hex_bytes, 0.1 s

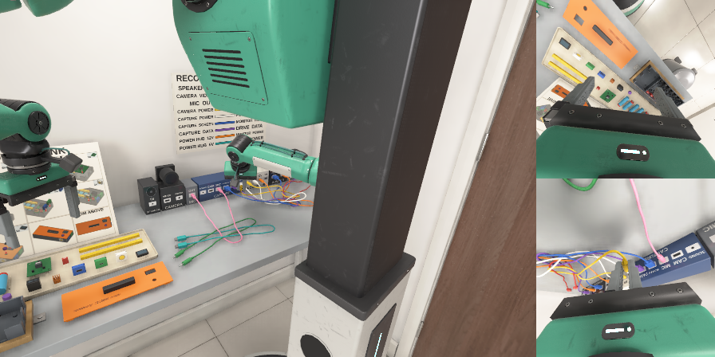R -76 460 1009, -2 86 50, -100 1 -4, 10. L -424 336 507, 0 100 0, -36 0 -93, 110. Base. Camera 548, 2 39 92, 100 -5 0

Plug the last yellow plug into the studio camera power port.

84B92E7CD79280373BFED800800800800800800000800800800
